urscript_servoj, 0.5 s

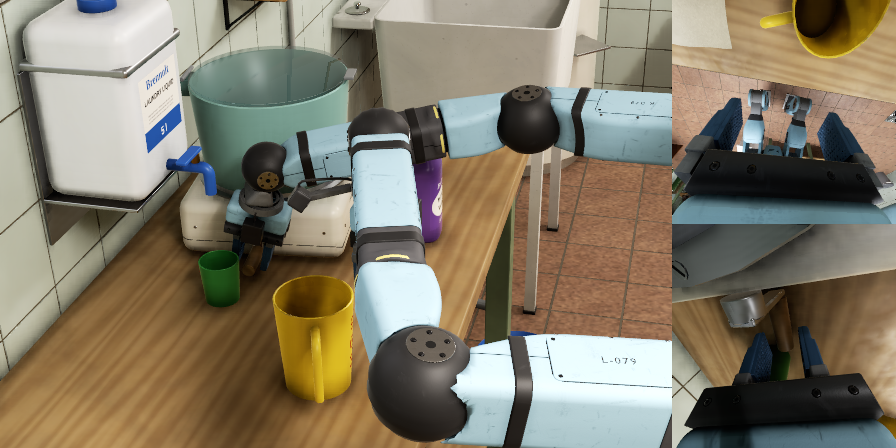R joints 87 11 -101 33 -91 70 -73, 884 -233 48, 24 -8 -97, -96 -12 -23, 35. L joints 97 21 -84 92 96 -98 72, 588 45 229, 0 0 -100, 0 -100 0, 94. Torso joints 229. Camera 258 1202 953, 28 -83 -48, -95 -29 -5
servoj([1.5232, 0.1901, -1.7628, 0.5686, -1.5962, 1.2238, -1.2716]) # right
rq_move(159) # right
servoj([1.6844, 0.3609, -1.4622, 1.6035, 1.6834, -1.7156, 1.2582]) # left
rq_move(0) # left
set_torso([0.229])

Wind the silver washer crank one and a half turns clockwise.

servoj([1.4815, 0.1359, -1.7628, 0.4524, -1.5970, 1.1973, -1.3207]) # right
rq_move(175) # right
